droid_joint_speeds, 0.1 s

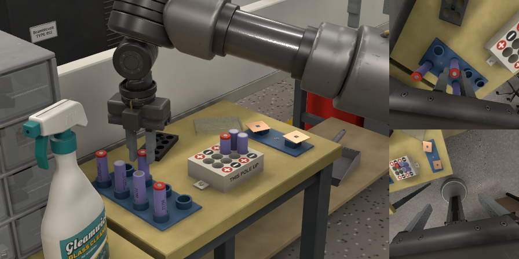R joints 156 9 -127 122 -34 44 -156, 376 -88 309, 0 0 -100, 0 -100 0, 110. L joints 108 34 -125 86 -67 16 80, 584 339 74, 0 0 -100, -87 -50 0, 25. Torso joints 850. Camera -281 972 681, 66 -59 -46, -67 -74 -2

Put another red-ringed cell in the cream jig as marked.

[0.00, 0.00, 0.00, 0.00, 0.00, 0.00, 0.00, 0.00, 0.00, 0.00, 0.00, 0.00, 0.00, 0.00, 0.00, 0.85, 0.000]
